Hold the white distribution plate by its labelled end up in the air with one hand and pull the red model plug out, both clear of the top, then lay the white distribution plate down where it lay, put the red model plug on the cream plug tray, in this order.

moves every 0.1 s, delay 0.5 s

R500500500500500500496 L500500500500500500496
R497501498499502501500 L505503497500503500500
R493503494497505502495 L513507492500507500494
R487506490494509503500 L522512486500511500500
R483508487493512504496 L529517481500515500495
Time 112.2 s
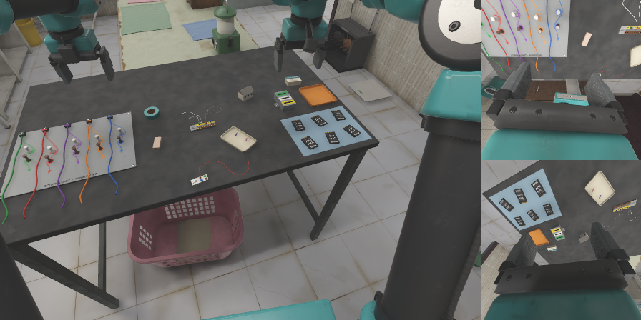C549 R541590407501600500401501485094 L407594397500600499599500515094

R480509484492513505500 L534521478500519500500
R478509483491515506495 L538522476500520500496
R477509483490515507500 L539524476500521500500
R477509483490515506496 L539525475500521500495
R477509484490515506500 L538526476500520499500
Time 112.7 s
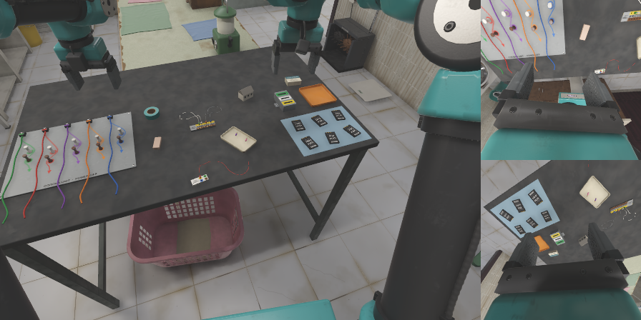C549 R536592403496600493400496497081 L416599392500600499600500500081

R477509484491515506495 L537526476500520499496
R478508483491516506500 L537527476500521500500
R478508483491516506496 L536528477500521500496
R477509484490515507500 L536531477500521500500
R477508485490515507496 L533532479500520499495
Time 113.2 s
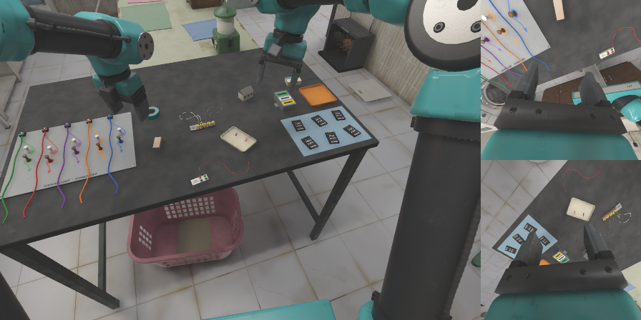C549 R523597392479595478405486530068 L439614378500600500591500458068

R477508484490515506500 L532534480500521499500
R477508484491515506495 L529536482500520500496
R478508485491515506500 L524536485500518500500
R482507487492513505496 L516532489500515499496
R485506489494511504500 L509525494500510499500
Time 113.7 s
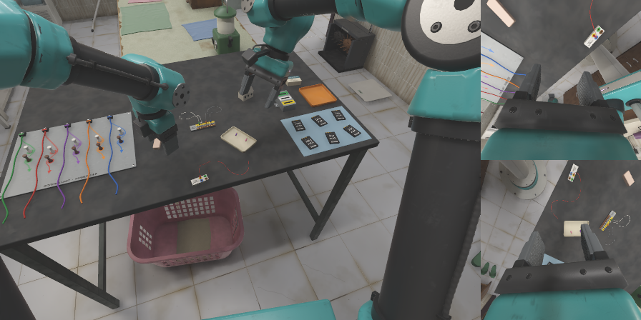C549 R511602384463588471418484556059 L456629366500600500570500429059

R489504492496508503500 L504518497500505500500
R493502495497504502500 L501510499
hold
hold
L500500500
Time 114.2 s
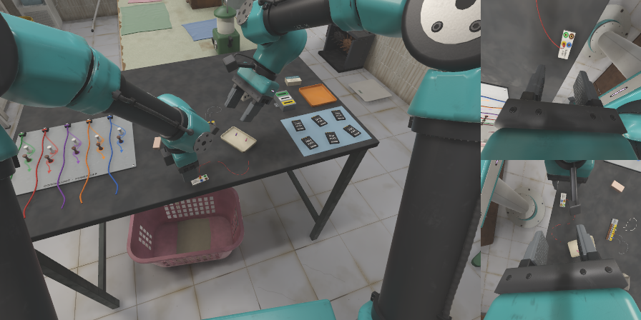C549 R501606377448580469437488576050 L467646360500600500546500411051

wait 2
L500501500
L499508501
L499515501500499500496
L499518501
L500517500500499500494
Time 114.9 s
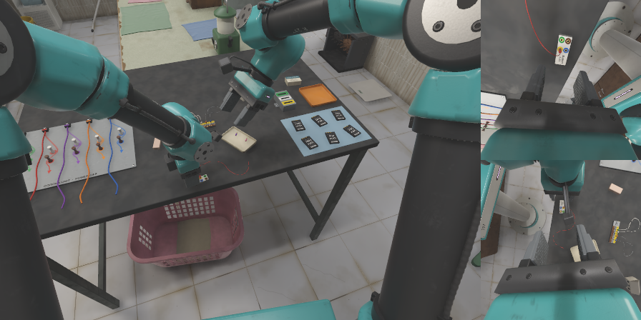C549 R499606375445578469440489579050 L468649359500600500545500411051

L500513500
L500509500500500500495
L500506500
L500504500
L500502500
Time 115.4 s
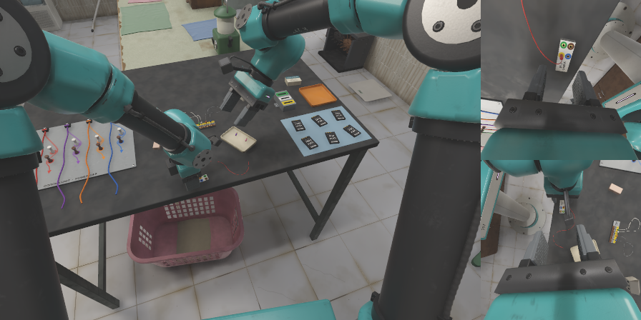C549 R499606375445578469440489579050 L467656360500600500546500411041

hold
hold
L500500500500500500464
hold
hold
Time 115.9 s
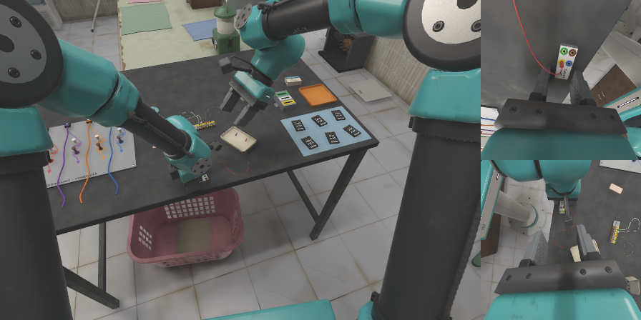C549 R499606375445578469440489579050 L467659360500600500546500411036

hold
hold
hold
R498502499499502501497 L500495500501500498500
R495503497 L500491501502501497500
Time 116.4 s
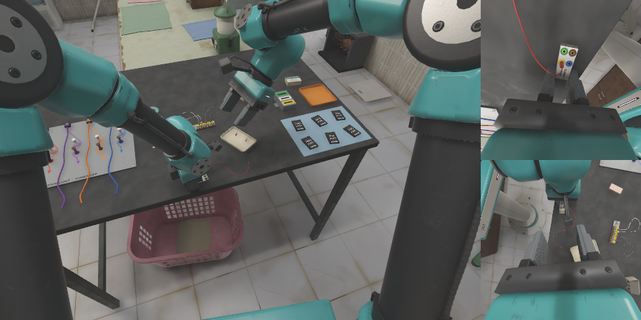C549 R499606375445578469440489579050 L467659360500600500546500411020

R492504496498503501500 L501489501503502493500
R489505494498504502500 L502488501504503489500
R487506493497505502500 L502487501506503486500
R485507492496506502497 L501486501507504484500
R483509491496507503500 L500486501506504484500
R482509491496508503500 L500486501505503485500
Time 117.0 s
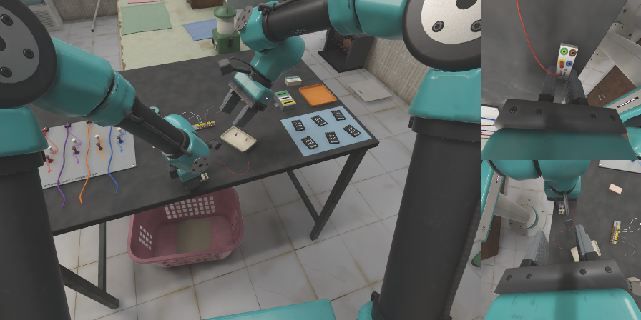C549 R498607375444577470441489580047 L468657360503600502545500411019

R480510491495508503500 L500486501506504485500
R478512490495508503500 L500486500506504485500
R478513491495509503496 L500486500506504485500
R480513491495509504500 L498487501505504486500
R481513492495507503500 L497489501504504488500
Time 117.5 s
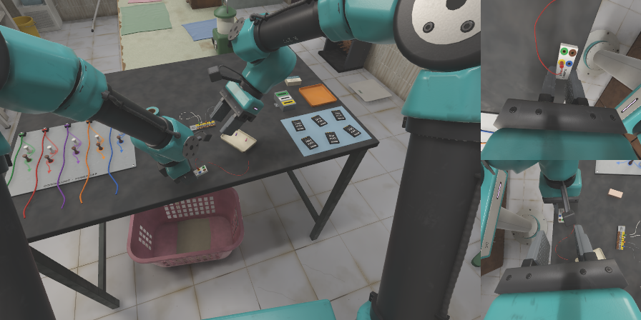C549 R490611370437572471451492587044 L468649360530595512539499408019

R483512493497505502500 L498492500503503490500
R485511495 L499495500502501494500
R488510496
R491508497499500500496
R493506497 L499500500
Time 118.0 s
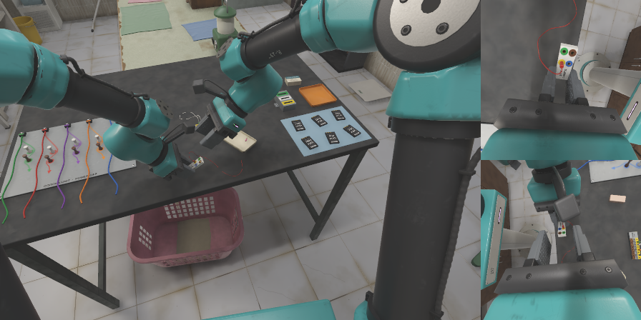C549 R478618365429566475466498594040 L468642361555581519533500406019

R496503499
hold
R500500500
hold
hold
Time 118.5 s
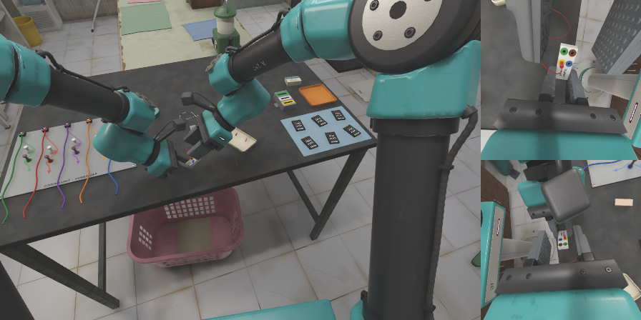C549 R471623363427564476469501595036 L467640361561577520531500405019

hold
R498504501500500500493
R495509501500500500487
R494511501
R494510500500500500493
R494508499
R495505499
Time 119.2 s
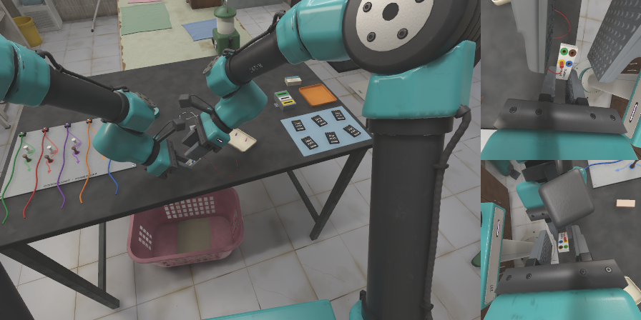C549 R470624363427564476469500595032 L467640361561577520531500405019

hold
R499501500
R500500500500500500484
hold
hold
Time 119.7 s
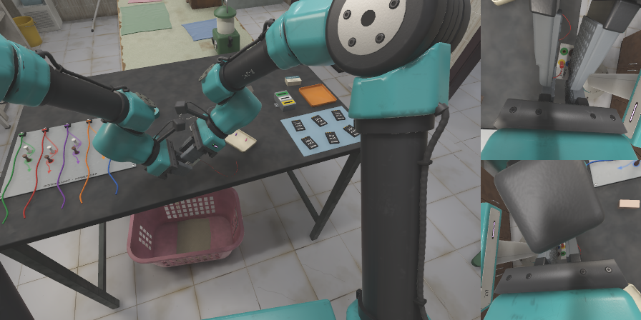C549 R467629362427564476469500595017 L467640361561577520531500405019

R500500500
hold
hold
hold
hold
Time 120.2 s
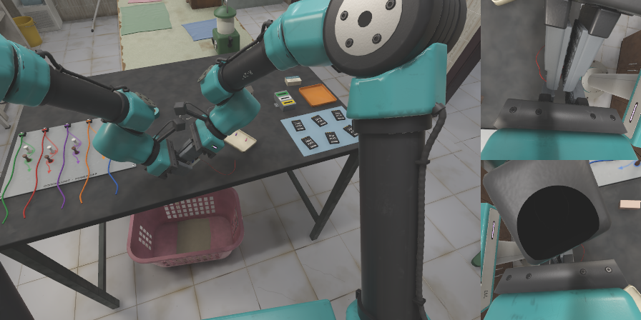C549 R467629362427564476469500595004 L467640361561577520532500405019

hold
R499499500
R498498499
R497496499
R497495499 L501501500500501500500
R496495499
R497496499 L501501500500500500500
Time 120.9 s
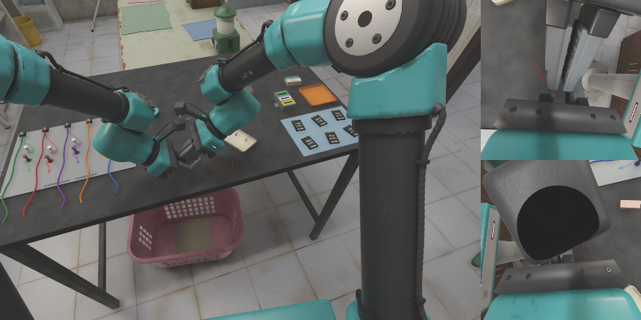C549 R467629362428565476469501595004 L467640361561577520532500405019

R499496500
R502496500
R506494502
R509492503
R507494502
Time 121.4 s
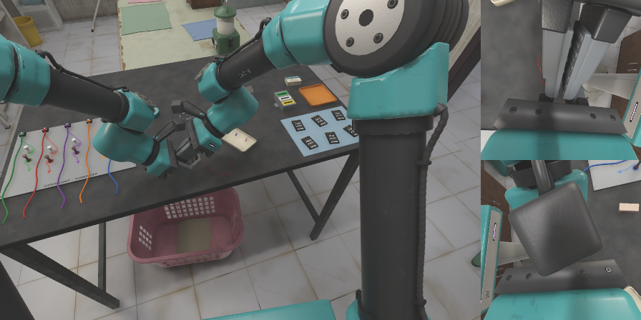C549 R465627362427564476469500595004 L467640361561577520531500405019

hold
hold
hold
hold
R507497504501500499500 L501502500499499502500
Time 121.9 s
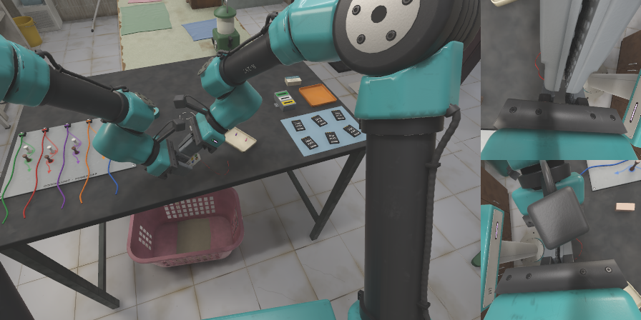C549 R468624363427565476469500595004 L467640361561577520531500405019

R515494509501500497500 L501504500498499505500
R523497517502500493500 L502507499497499508500
R526504524504500489500 L503509499496498511500
R527510529505500486500 L503512499494496513500
R527516532505500485500 L502513499494496515500
R527520534505500484500 L501514500494496516500
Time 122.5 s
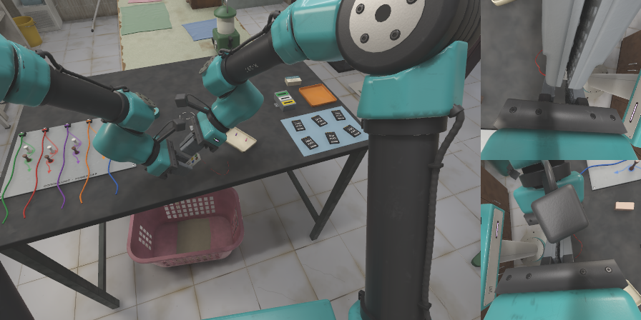C549 R470623364428565476469500595004 L467641361559578520532500405019

R525521533506499484500 L501514500494496516500
R523522533506499484500 L500514499494496516500
R523524534506500484500 L499514498494496516500
R522525534506500484500 L499514499494496515500
R521524532505500485500 L498513499494496515500
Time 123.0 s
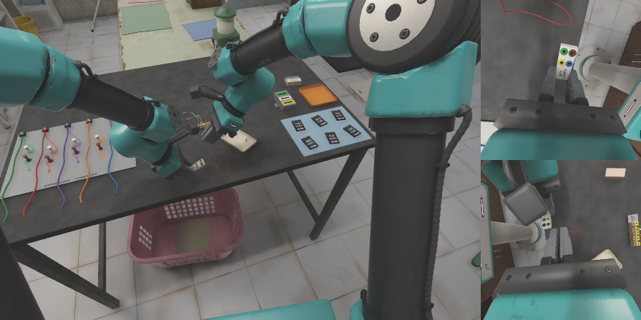C549 R486629380447583482468501595004 L468647360536592513537498407019

R517521528504500487500 L498510499496497512500
R514518523504499489500 L499508500497498509500
R510513516504499492500 L499507500
R507509511502500494500 L500508500
R503504506501500497500 L499507499
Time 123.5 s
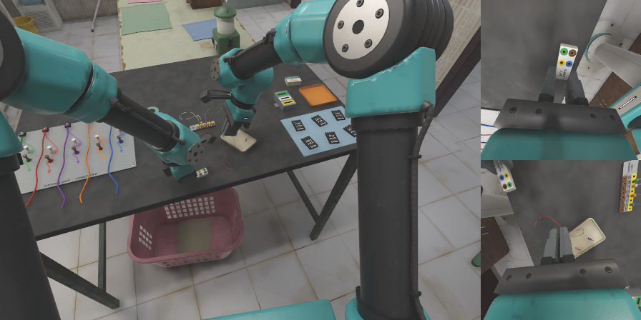C549 R497640396470595490467500595004 L468654360511599504544499410019

R501502502 L500505500
L500502500500500500500
hold
hold
L500501500500500500517
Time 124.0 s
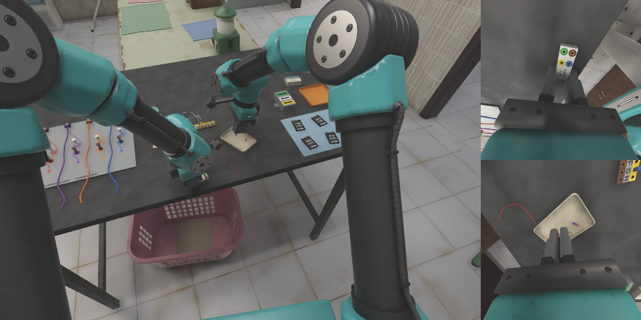C549 R503647406486599495467500594004 L467659360500600500546500411019

hold
hold
hold
R499501500500500499500 L500498500500500500512
R497503499501500497500 L499491499
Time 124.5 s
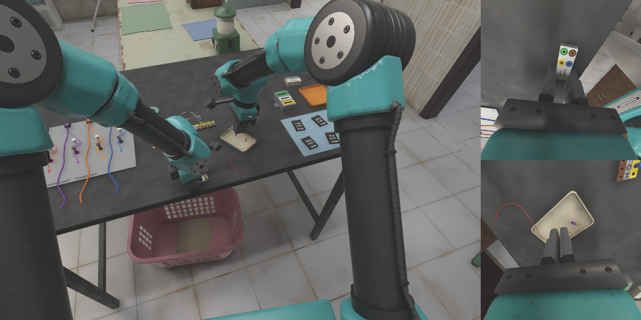C549 R503647406486599495467500594004 L467659360500600500546500411023

R496506499502500496500 L496482496500500500510
R497510499502500494500 L491475491
R498513499502500492500 L485472486
R499513499503500492500 L480469481
R500512500503500495500 L479471479
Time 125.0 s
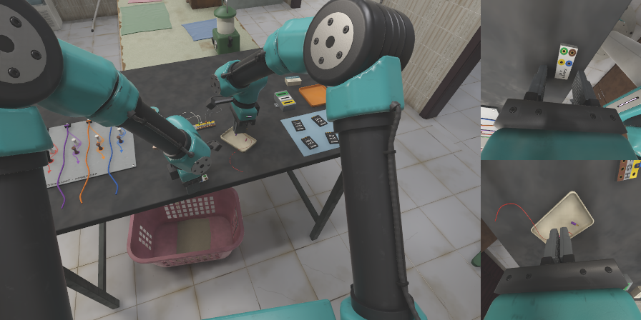C549 R502648406488599495467500594004 L467658359500600499546500411048

R500511500501500498500 L481475481500500500500
R500509500500500499500 L484481484
R500506500 L487485487
R500504500 L492491492
L496496497
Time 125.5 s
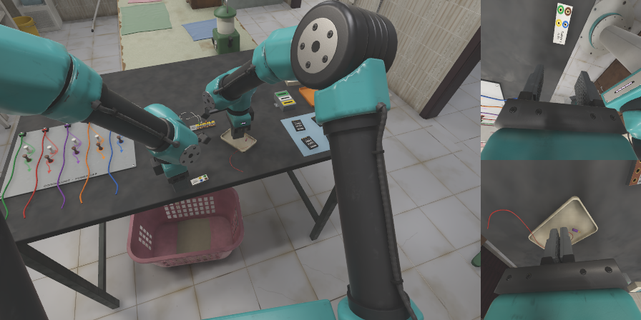C549 R501654406499600500467500594004 L459643351500600500546500411055

hold
hold
L501500500
hold
R500500500500500500511
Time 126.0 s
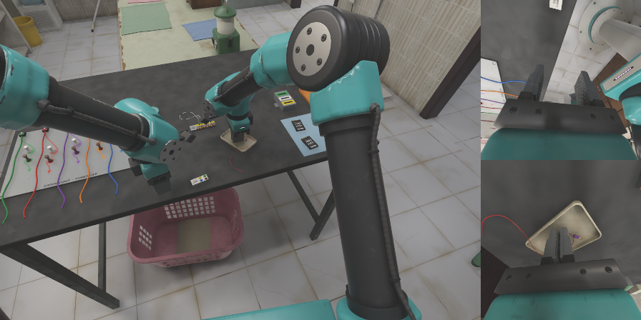C549 R501657406500600500467500594004 L453636346500600500546500411055

hold
hold
hold
R500499500
R500494500
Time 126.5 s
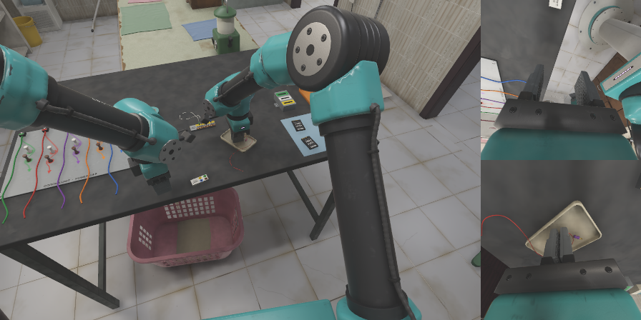C549 R501657406500600500467500594004 L453636345500600500546500411055

R500486500
R501476501
R503468501500500500530
R506463502
R508462503
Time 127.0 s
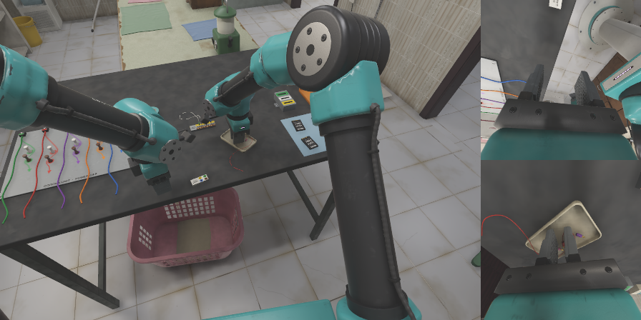C549 R501656406500600500467500594015 L453636345500600500546500411055

R509470503
R508478503
R505489502
hold
R501500500
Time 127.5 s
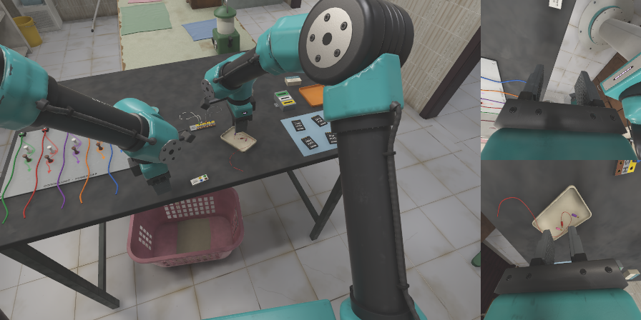C549 R504639406500600500467500594035 L453636345500600500546500411055

hold
hold
hold
hold
hold
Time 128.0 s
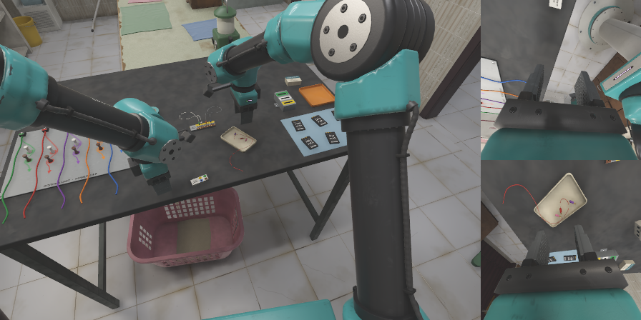C549 R506633407500600500467500594045 L453636345500600500546500411055

hold
hold
hold
hold
hold
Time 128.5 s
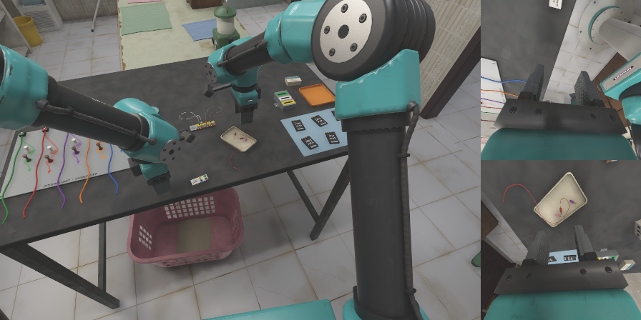C549 R506633407500600500467500594045 L453636345500600500546500411055

hold
hold
hold
hold
hold
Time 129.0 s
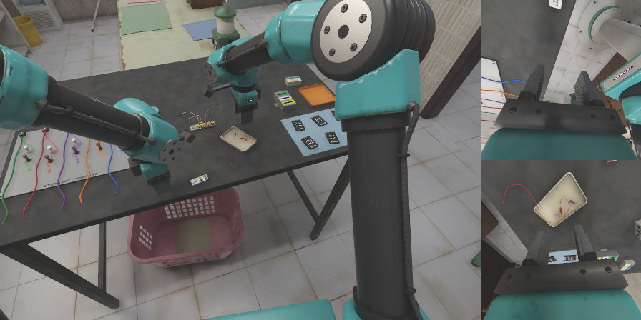C549 R506633407500600500467500594045 L453636345500600500546500411055

hold
hold
hold
hold
hold
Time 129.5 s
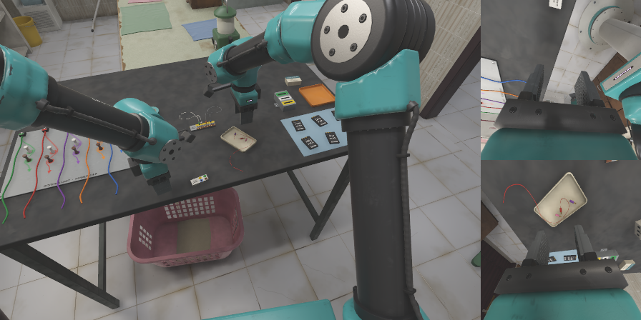C549 R506633407500600500467500594045 L453636345500600500546500411055

done
